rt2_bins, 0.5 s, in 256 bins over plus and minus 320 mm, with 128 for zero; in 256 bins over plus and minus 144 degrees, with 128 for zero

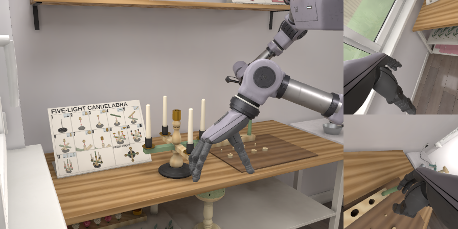R 104 -724 196, -4 16 -99, -57 -81 -11, 36, tips 14 21 124, 23 73 125, 5 72 125, -11 40 66, -27 37 59. L 317 326 303, -15 17 -98, -99 4 16, 96, tips 15 12 123, 26 -105 124, 5 -106 125, -16 -106 122, -40 -102 103. Base. Camera 384 1024 618, 7 -96 -26, -100 -7 0

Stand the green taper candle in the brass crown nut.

0 120 117 129 121 126 124 160 128 128 128 128 128 128 128 128 128 128 128 128 128 128 128 128 128 128 128 128 128 0 128 128 128 128 128 128 128 128 128 128 128 128 128 128 128 128 128 128
